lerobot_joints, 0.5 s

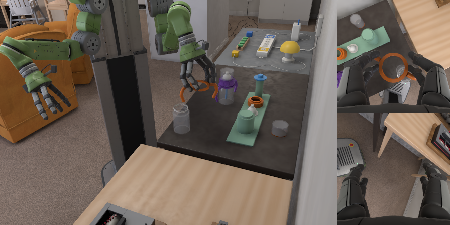R joints 56 -53 65 97 91 -140 22, 326 -302 988, 45 37 -82, 89 -26 37, 126, tips 18 -74 147, 18 74 147, -18 74 147, -18 -74 147. L joints -5 -24 39 118 117 137 -122, 443 213 1031, 43 15 -89, 34 -94 1, 61, tips 18 39 147, 18 -39 146, -18 -41 146, -18 41 147. Torso joints 796. Base. Camera 1322 -171 1516, -81 23 -53, 31 95 -7
{"right_j1.pos": 55.7, "right_j2.pos": -53.0, "right_j3.pos": 65.5, "right_j4.pos": 97.3, "right_j5.pos": 91.3, "right_j6.pos": -140.0, "right_j7.pos": 21.6, "right_grip.pos": 100, "right_thumb_x.pos": 18.4, "right_thumb_y.pos": -73.8, "right_thumb_z.pos": 146.7, "right_index_x.pos": 18.4, "right_index_y.pos": 73.6, "right_index_z.pos": 146.7, "right_middle_x.pos": -18.4, "right_middle_y.pos": 73.6, "right_middle_z.pos": 146.7, "right_ring_x.pos": -18.4, "right_ring_y.pos": -73.6, "right_ring_z.pos": 146.7, "left_j1.pos": -4.8, "left_j2.pos": -24.4, "left_j3.pos": 38.7, "left_j4.pos": 118.4, "left_j5.pos": 117.1, "left_j6.pos": 137.2, "left_j7.pos": -122.5, "left_grip.pos": 49, "left_thumb_x.pos": 18.4, "left_thumb_y.pos": 38.8, "left_thumb_z.pos": 146.5, "left_index_x.pos": 18.4, "left_index_y.pos": -38.7, "left_index_z.pos": 146.5, "left_middle_x.pos": -18.4, "left_middle_y.pos": -41.4, "left_middle_z.pos": 146.3, "left_ring_x.pos": -18.4, "left_ring_y.pos": 41.1, "left_ring_z.pos": 146.6, "t1.pos": 796.1, "forward.pos": 0.0, "left.pos": 0.0, "turn_left.pos": 0.0}

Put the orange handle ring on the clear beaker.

{"right_j1.pos": 55.7, "right_j2.pos": -52.9, "right_j3.pos": 65.4, "right_j4.pos": 97.3, "right_j5.pos": 91.3, "right_j6.pos": -139.9, "right_j7.pos": 21.5, "right_grip.pos": 100, "right_thumb_x.pos": 18.4, "right_thumb_y.pos": -73.8, "right_thumb_z.pos": 146.7, "right_index_x.pos": 18.4, "right_index_y.pos": 73.6, "right_index_z.pos": 146.7, "right_middle_x.pos": -18.4, "right_middle_y.pos": 73.6, "right_middle_z.pos": 146.7, "right_ring_x.pos": -18.4, "right_ring_y.pos": -73.6, "right_ring_z.pos": 146.7, "left_j1.pos": -13.9, "left_j2.pos": -29.9, "left_j3.pos": 21.4, "left_j4.pos": 128.9, "left_j5.pos": 139.4, "left_j6.pos": 108.4, "left_j7.pos": -114.1, "left_grip.pos": 49, "left_thumb_x.pos": 18.4, "left_thumb_y.pos": 38.9, "left_thumb_z.pos": 147.2, "left_index_x.pos": 18.4, "left_index_y.pos": -38.7, "left_index_z.pos": 146.9, "left_middle_x.pos": -18.4, "left_middle_y.pos": -26.4, "left_middle_z.pos": 145.3, "left_ring_x.pos": -18.4, "left_ring_y.pos": 25.8, "left_ring_z.pos": 144.5, "t1.pos": 796.5, "forward.pos": 0.0, "left.pos": -0.1, "turn_left.pos": 0.0}
